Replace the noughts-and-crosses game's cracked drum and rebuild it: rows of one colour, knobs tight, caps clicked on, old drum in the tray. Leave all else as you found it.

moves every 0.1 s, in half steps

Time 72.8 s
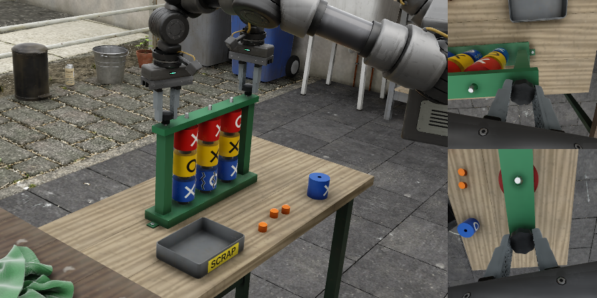C524 R524636659500600500408500540029e577540686 L473636594500600500425500434029e522556556

R502498499500384500500e501498498 L500498500500388500500
R502498499500384500500e500500500 L501494502500430500500e502494501
R500498500500396500500
R500496500500436500500 L501494502
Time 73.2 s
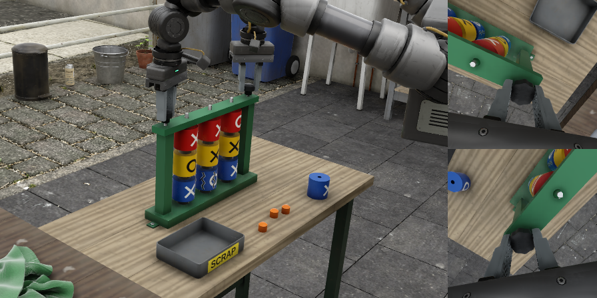C524 R524636659500600500405500470029e577540686 L473636595500600500458500409029e522556557

R501494502500474500500 L500498500
hold
R502498499
R502500499500500500500
hold
R500498500
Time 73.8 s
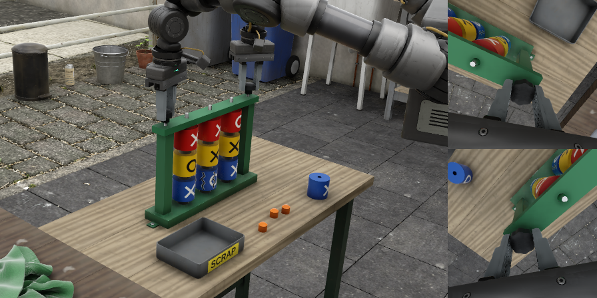C524 R524635659500600500406500465029e578539686 L473635595500600500458500409029e522556557

R500492500 L500492500
R502482499 L500482500
R504478501 L506470500500502500500
R507478502 L518464497500508500500e511466486
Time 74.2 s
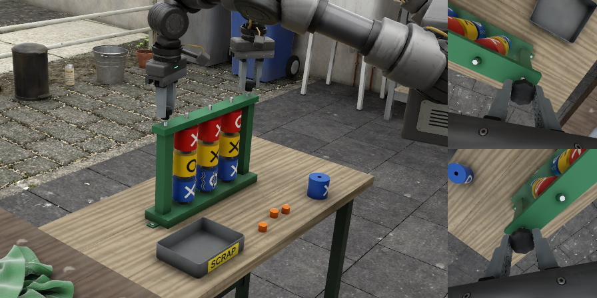C524 R524633659500600500406500465029e579537686 L473633595500600500457500410029e522554557

R512480507 L533476492500516500500e511464466
R518482511 L546496486500526500500
R524484518 L552518485500534500500
R529486521 L554528486500540500500
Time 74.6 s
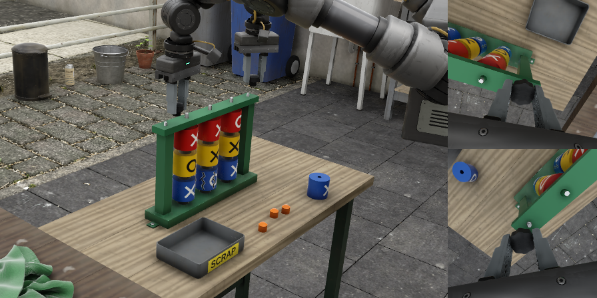C524 R528630661500600500406500465029e581534688 L481631593500600500444500417029e524549549

R532488524 L553534488500540500500
R535490527 L553538488500540500500
R538492528 L550540487500540500500
R537492527 L548540486499540498500
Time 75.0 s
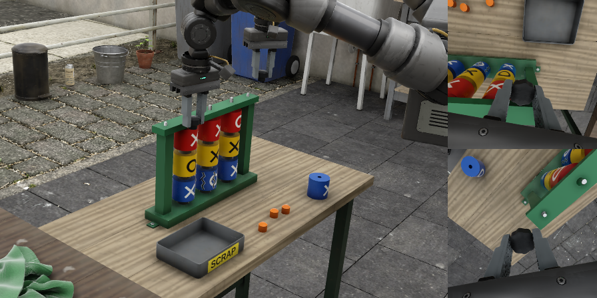C524 R534628666500600500406500465029e586531695 L491638590499600500424499435029e523550540

R537494527 L545542489499542498500e499506475
R535496527 L545544489500540500500
R536496529 L543546491500540500500
R538496528 L541548490500540500500
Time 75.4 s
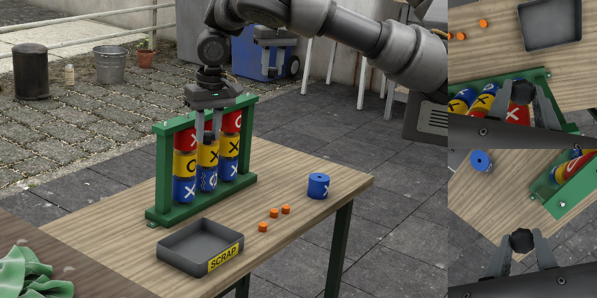C524 R541627671500600500406500465029e591529701 L499647588499600500410499457029e522552536

R538496528 L537552491499542498500
R537496527e525500541 L534552494502542499500
R535496527e522508546 L529556498502540499500
R538496528e524510547 L525558499500540500500
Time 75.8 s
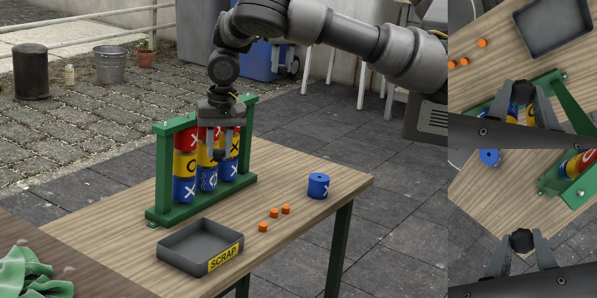C524 R548626677500600500406500465029e596529709 L506657587500600501401500484029e521557535

R536498529 L519560501500540500500
R538498528 L516560504500540500500
R537496527 L510562505500540500500e487554512
R537496527 L504564507500540500500e487562512
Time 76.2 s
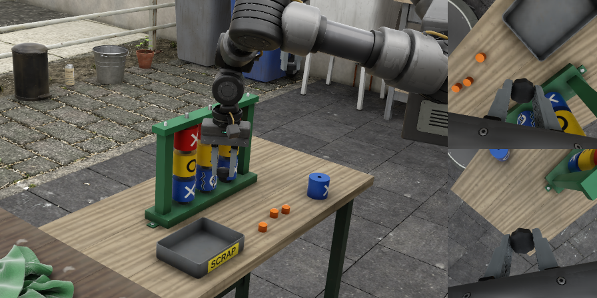C524 R554625682500600500406500465029e601529716 L509668588500600500401500510029e519565537

R535496527 L500564508500540500500e489560512
R535498527 L498562509501540502500
R535498527 L498562509501542502500
R535498527 L498562509500540500500e494554514
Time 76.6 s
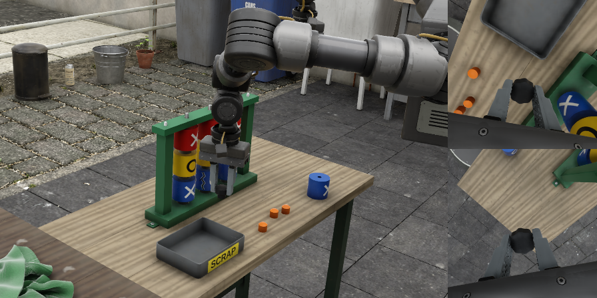C524 R561625687500600500406500465029e607528722 L509681589500600500407500536029e517575540

R532498524e526510532 L500564508500540500500e495562510
R528498519e522516533 L500568506500538500500e497570505
R521500515 L499570504501532502500e500568506
R514498512 L499566502500520500500e502554508
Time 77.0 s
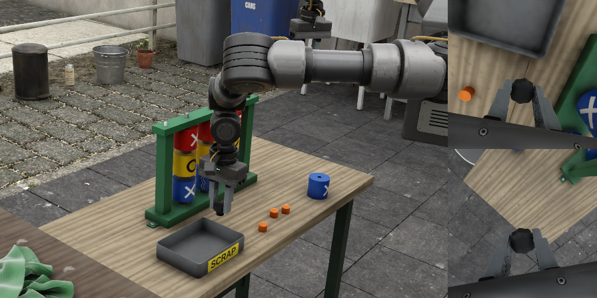C524 R566625692500600500406500465029e612530728 L509693591500600500419501558029e516587542

R511498509 L500552500
R511498507 L499532498
R507500504 L500514500
hold
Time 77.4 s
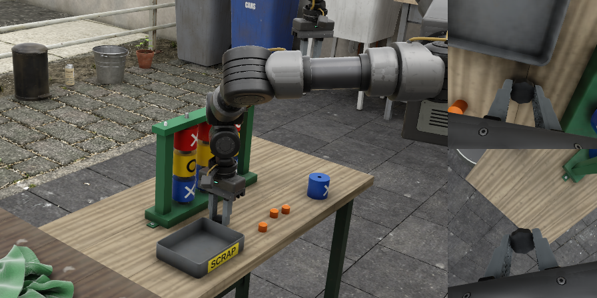C524 R568625693500600500406500465029e614530729 L509701591500600500421500561029e517593544

R500500500
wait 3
L500506500
L500508500
L500510500
hold
